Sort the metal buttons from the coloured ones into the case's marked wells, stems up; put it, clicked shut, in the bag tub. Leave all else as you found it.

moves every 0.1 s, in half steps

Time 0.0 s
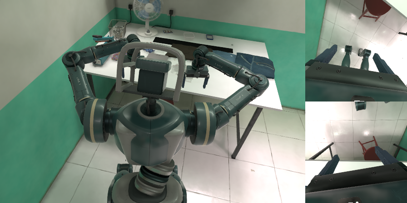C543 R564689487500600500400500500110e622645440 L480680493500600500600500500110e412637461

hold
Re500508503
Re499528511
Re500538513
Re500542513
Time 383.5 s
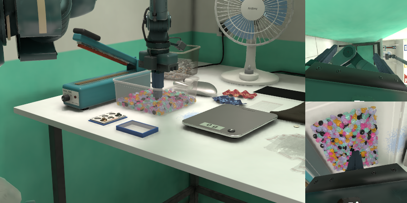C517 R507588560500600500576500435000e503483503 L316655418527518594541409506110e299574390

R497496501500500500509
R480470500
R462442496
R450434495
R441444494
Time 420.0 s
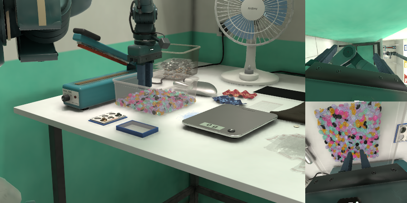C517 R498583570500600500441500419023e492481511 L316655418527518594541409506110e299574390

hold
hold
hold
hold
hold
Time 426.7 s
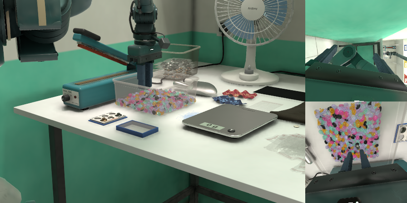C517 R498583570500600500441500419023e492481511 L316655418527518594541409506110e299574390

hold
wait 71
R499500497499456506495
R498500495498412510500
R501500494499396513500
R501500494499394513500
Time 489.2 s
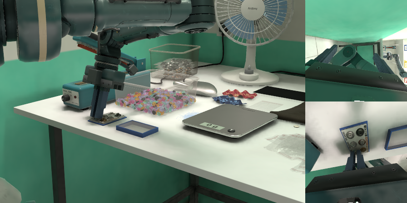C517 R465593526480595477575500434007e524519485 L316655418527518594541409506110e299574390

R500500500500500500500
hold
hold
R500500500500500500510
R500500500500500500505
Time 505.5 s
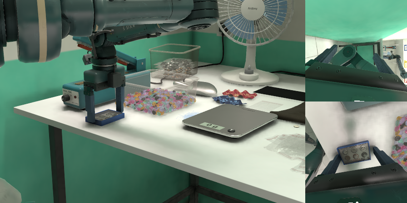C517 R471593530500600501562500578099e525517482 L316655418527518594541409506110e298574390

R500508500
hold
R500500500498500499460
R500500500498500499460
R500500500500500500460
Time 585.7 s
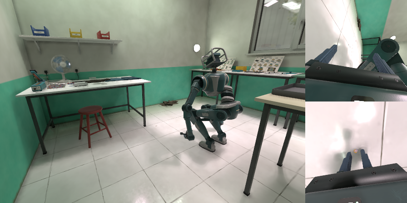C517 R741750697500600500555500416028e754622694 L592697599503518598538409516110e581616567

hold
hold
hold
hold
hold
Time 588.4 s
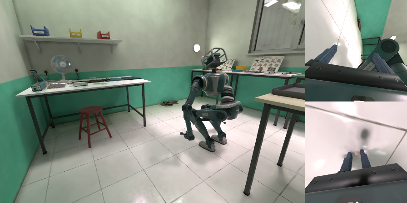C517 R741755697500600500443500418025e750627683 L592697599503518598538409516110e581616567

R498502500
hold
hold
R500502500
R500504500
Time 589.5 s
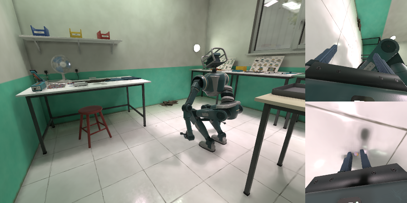C517 R740756697500600500443500418024e749628683 L592697599503518598538409516110e581616567

hold
R500500500500500500497
hold
R500500500500500500497
hold
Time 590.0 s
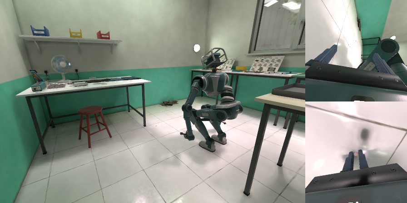C517 R740756696500600500443500418016e749628683 L592697599503518598538409516110e581616567

R500500502500500500497
hold
R500500500500500500497
hold
R500500500500500500497
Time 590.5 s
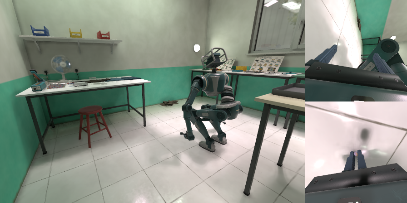C517 R740756697500600500443500418010e749628683 L592697599503518598538409516110e581616567

hold
hold
hold
hold
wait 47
R500488498
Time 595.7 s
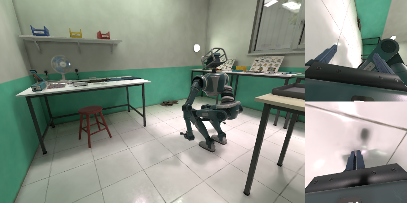C517 R740756697500600500443500418005e749628683 L592697599503518598538409516110e581616567

R500472498
R502444498
R500420500
R500432502
R498470502
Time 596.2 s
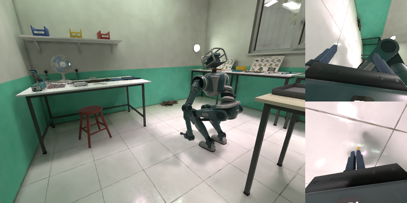C517 R741743697501600500443500418005e765618681 L592697599503518598538409516110e581616567

hold
R500500500
hold
hold
hold
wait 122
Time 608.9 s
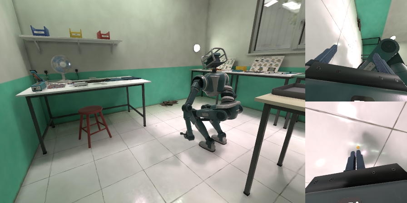C517 R740741697500600500443500418005e765617681 L592697599503518598538409516110e581616567

B500500497
B500500493
B500500487
B500500483
B500500477
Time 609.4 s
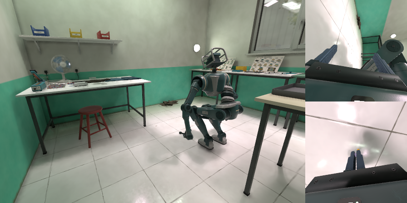C517 R743741694500600500439500421005e767617678 L591697602508518598539409514110e579616570

B500500473
B500500468
B500500464
B500500459
B500500454
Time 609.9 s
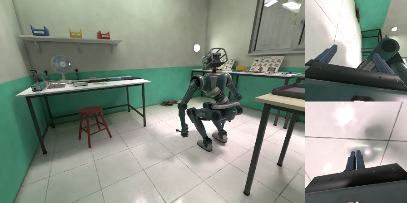C517 R751741685500600500430500428005e773617665 L588697612519518596540409509110e573616583

B500500450
B500500446
B500500442
B500500438
B500500435
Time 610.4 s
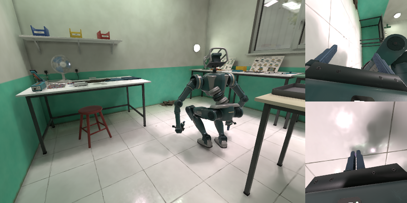C517 R762741666500600500416500446005e779617644 L587697632541518590541409500110e566616604

B500500432
B500500429
B500500425
B500500424
B500500421
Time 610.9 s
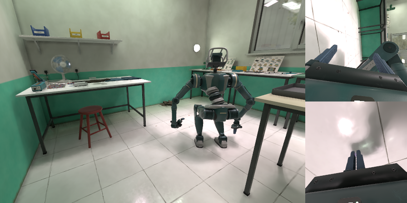C517 R770741640500600500404500471005e780617616 L592697655564518575540409489110e565616634

B500500418
B500500418
B500500416
B500500414
B500500412
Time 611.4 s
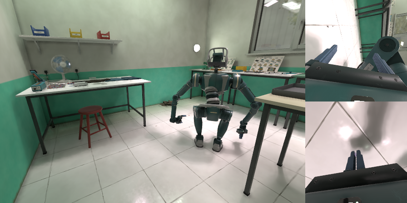C517 R769741610500600500400500502005e772617584 L606697679584518552534409477110e572616667

B500500412
B500500412
B500500412
B500500413
B500500413
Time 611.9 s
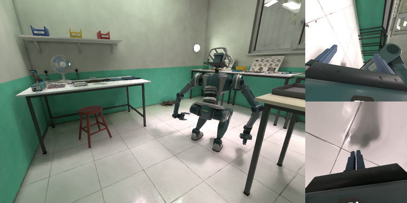C517 R759741580500600500406500535005e753617554 L626697699596518522525409467110e591616698

B500500413
B500500414
B500500416
B500500417
B500500420
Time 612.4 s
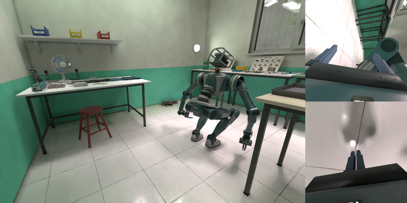C517 R740741556500600500422500562005e726617533 L652697710598518491513409461110e618616720

B500500421
B500500424
B500500427
B500500430
B500500433
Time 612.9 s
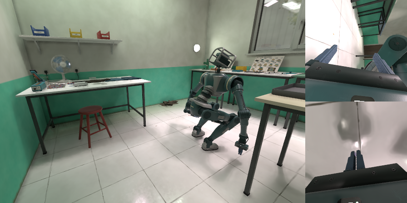C517 R719741540500600500442500581005e698617522 L675697713592518464502409459110e646616732

B500500435
B500500439
B500500443
B500500447
B500500452
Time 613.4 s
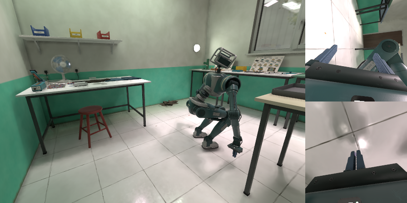C517 R699741533500600500461500592005e674617520 L694697710582518445493409459110e671616736

B500500457
B500500460
B500500465
B500500469
B500500474
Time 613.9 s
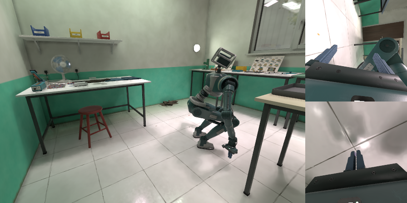C517 R686741530500600500474500596005e659617521 L705697707574518435488409461110e687616735

B500500479
B500500484
B500500489
B500500494
hold
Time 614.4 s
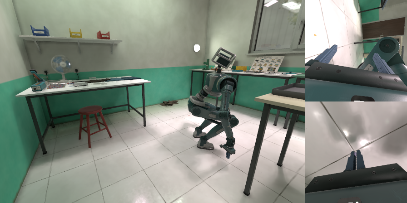C517 R682741530500600500478500598005e653617522 L709697705571518431486409461110e692616734

hold
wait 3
L520524507522516505460
L537548514546530510460
L547558520556538511460
L543560520556538511460
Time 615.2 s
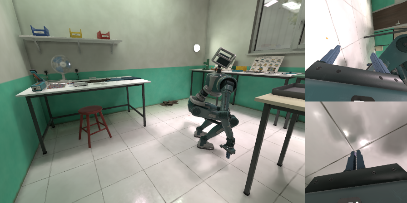C517 R682741530500600500478500598005e653617522 L715705708556540428482421442088e701610739

L547562524558538511460
L547564520555538513460
L545566512555538513460
L542568502555538513500
L536566492555536513500
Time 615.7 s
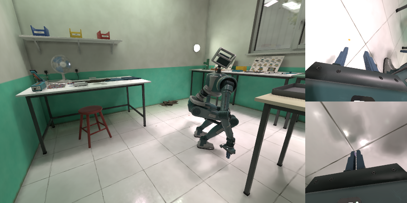C517 R682741530500600500478500598005e653617522 L727723711526579444463455419043e715604741

L533566480556536511500
L530570465558538511500
L528574449558538511500
L527574441555536513500
L525570445551532512500e521572399
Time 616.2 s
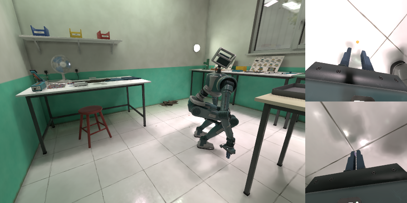C517 R682741530500600500478500598005e653617522 L735741701504599485438491422030e723615728

L520544465536522508500e512548424
Le501518470
L500502504
hold
hold
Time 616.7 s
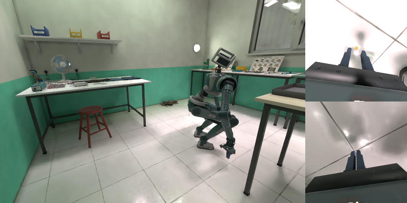C517 R682741530500600500478500598005e653617522 L738747696500600500430500428030e725621718

hold
hold
hold
hold
hold
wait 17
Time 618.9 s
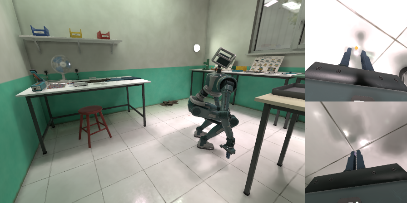C517 R682741530500600500478500598005e653617522 L738747696500600500431500428030e725621718

hold
hold
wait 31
L500504500500524500494
L498510500500548500500
L498512500500558500500
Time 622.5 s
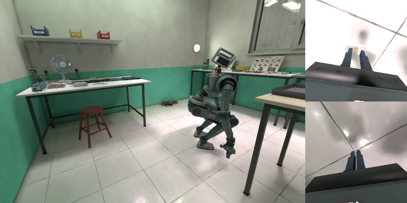C517 R682741530500600500478500598005e653617522 L737748696500600500416500445024e726621716

L500512502500560500500
L500512500500560500500
L500514502500558500500
L498514500500558500500
L498512500500554500500
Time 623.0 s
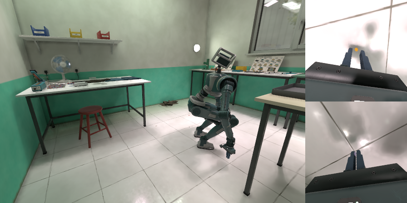C517 R682741530500600500478500598005e653617522 L737752696500600500400500497024e730623710

L498514500500534500500
L500516500
L500516502
L500514500e491514480
L500508500e490508490
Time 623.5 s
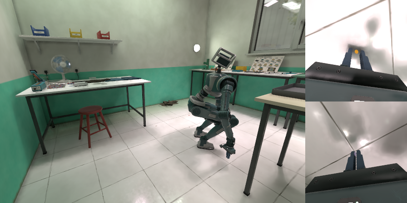C517 R682741530500600500478500598005e653617522 L737756696500600500400500507024e729626703

L500504500
hold
hold
hold
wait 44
L498502500
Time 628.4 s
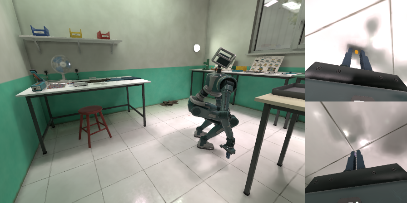C517 R682741530500600500478500598005e653617522 L737756697500600500400500507024e729626702

L498506500
hold
L500502498
hold
hold
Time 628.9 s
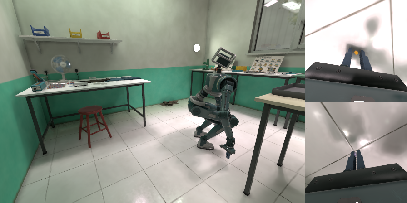C517 R682741530500600500478500598005e653617522 L737757696500600500400500507024e728627701

hold
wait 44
L500502500
L500504500
hold
hold
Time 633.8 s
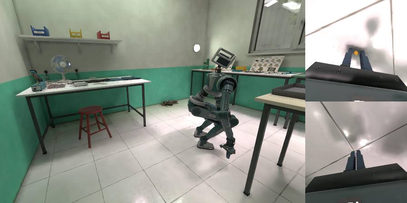C517 R682741530500600500478500598005e653617522 L737757696500600500400500507024e727628701

hold
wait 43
L500502500500500500497
hold
Le494502506
L502500500500500498497
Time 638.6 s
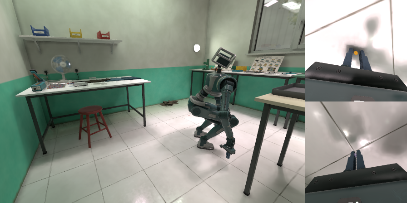C517 R682741530500600500478500598005e653617522 L737757696500600500400500507021e727628701

hold
L500502500500500500497
hold
L500500500500500500497
hold
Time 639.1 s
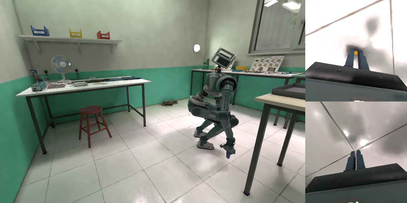C517 R682741530500600500478500598005e653617522 L737757696500600500400500507013e727628702

L500502500500500500497
hold
L498500498500500500497
hold
hold
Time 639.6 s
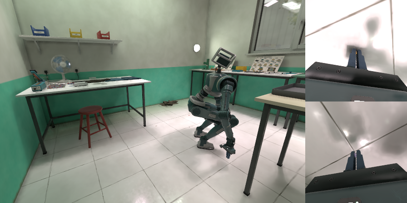C517 R682741530500600500478500598005e653617522 L737757696500600500400500507004e727628702

hold
hold
hold
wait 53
R500496500 L500498500e496498500
R500490500e500490500 L500492500e496492500
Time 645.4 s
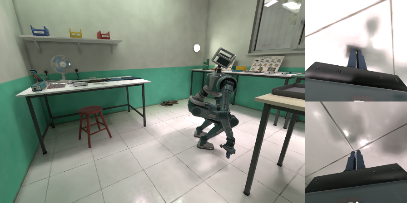C517 R682741530500600500478500598005e653617522 L737757696500600500400500507004e726627702

R500482500e500482500 L498482502e498482500
R500474500e500474500 L498474500e498472498
R500466500e500466502 L500464500e500464498
R500458500e500458500 L500458500e502458502
R500452500e496454496 L500450500e507450512
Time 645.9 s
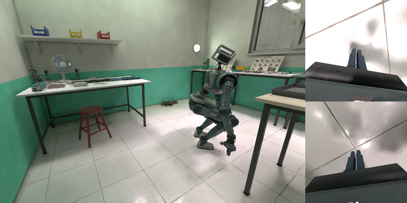C517 R682732530500600500478500598005e653609522 L737748696500600500400500507004e726620702

R500448500e494452494 L498448498e511448519
R500454500e498456496 L500452500e506454510
R500458500e500458498 L500456498e500456504
R500458500e500458500 L500458500e498458502
R500458500e498458500 L498458500e500458502
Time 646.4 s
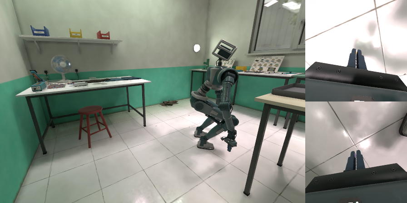C517 R682719529500600500478500598005e652597521 L737735696500600500400500507004e728607704

R500462500e500460502 L498462502e498460498
R500458502e500458500 L500458502e500458500
R500456500e500456498 L500456500e502456504
R500458500e500458500 L502456500e500458502
R500462500e502460502 L500460500e498460496
